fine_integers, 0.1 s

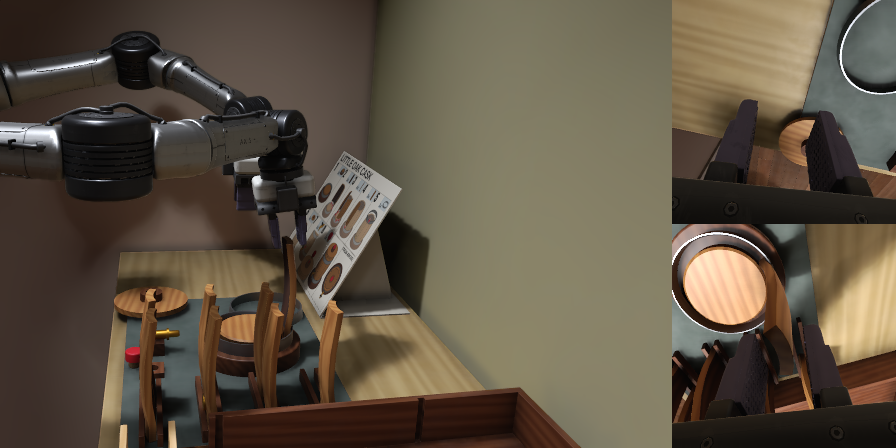R 644 -167 219, 14 0 -99, 99 -2 14, 31. L 605 121 211, 0 14 -99, 0 -99 -14, 40. Base. Camera 446 -1243 548, 24 93 -27, 97 -23 6
64411,-16704,21898,21691,21235,1486,3080,60456,12130,21062,-30055,-32,-21,3964,0,0,0

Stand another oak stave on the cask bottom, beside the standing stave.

63708,-18149,23765,24526,17669,1235,3802,60440,12140,21053,-30073,-20,-23,3964,5,0,0
